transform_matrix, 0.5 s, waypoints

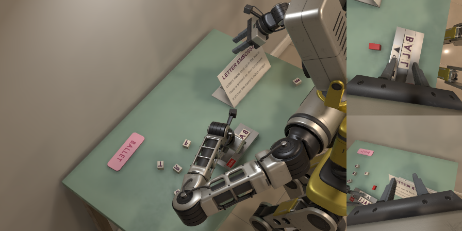R 466 -152 224, 60 37 -71, 53 -85 0, 44. L 301 104 37, 0 -44 -90, -100 1 0, 44. Base. Camera -185 870 1445, 42 -42 -80, -79 -61 -9
right matrix: 0.600 0.528 0.601 0.466 0.372 -0.850 0.374 -0.152 0.708 -0.001 -0.706 0.224; gripper: 0.044
left matrix: -0.008 -1.000 -0.003 0.301 -0.898 0.008 -0.440 0.104 0.440 -0.001 -0.898 0.037; gripper: 0.044
base: 0.000 0.000 0.000

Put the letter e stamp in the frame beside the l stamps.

right matrix: 0.668 0.462 0.583 0.450 0.346 -0.887 0.307 -0.165 0.659 -0.003 -0.752 0.209
left matrix: -0.002 -1.000 -0.002 0.305 -0.898 0.003 -0.440 0.107 0.440 0.001 -0.898 0.062
